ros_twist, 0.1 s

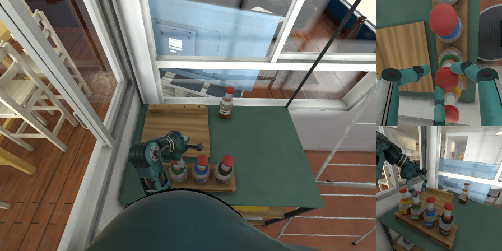R 408 -17 247, 17 -17 -97, -68 70 -24, 44, tips 0 -27 151, 28 16 152, -28 16 152. Base. Head -8 55. Camera 101 -10 880, 57 -8 -82, -14 -99 0

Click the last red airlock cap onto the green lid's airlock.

twist: {linear: {x: -0.002, y: 0.000, z: -0.019}, angular: {x: 0.00, y: 0.00, z: 0.00}}
gripper: {position: 0.030}
thumb: {thumb_x: 0.000, thumb_y: 0.000, thumb_z: 0.000}
index: {index_x: 0.000, index_y: 0.000, index_z: 0.000}
middle: {middle_x: 0.000, middle_y: 0.000, middle_z: 0.000}
cmd_vel: {linear: {x: 0.000, y: 0.000}, angular: {z: 0.00}}
head: {pan: 0.00, tilt: 0.00}
